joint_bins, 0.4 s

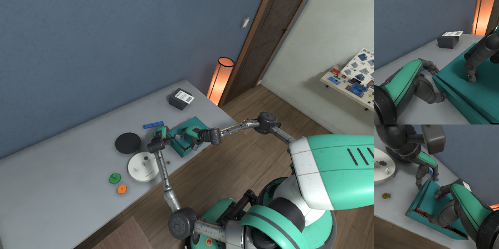R joints 88 15 -81 95 38 -88 76, 557 60 94, 11 0 -99, 99 0 11, 50, tips 15 15 125, 24 79 125, 6 82 125, -10 42 59, -21 41 53. L joints 60 30 -38 72 76 -57 -1, 662 110 50, -3 -47 -88, -90 40 -18, 62, tips 15 -8 124, 23 -85 126, 7 -85 125, -10 -41 66, -22 -39 60. Torso joints 220. Base. Camera 246 514 904, 38 -50 -78, -66 -73 15

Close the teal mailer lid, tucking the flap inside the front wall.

127 128 128 128 127 127 129 94 128 132 128 128 127 128 128 126 128 128 128 128 128 128 129 128 128 128 128 128 128 128 164 128 127 128 128 128 128 128 128 128 128 128 128 128 128 128 128 128 128 128
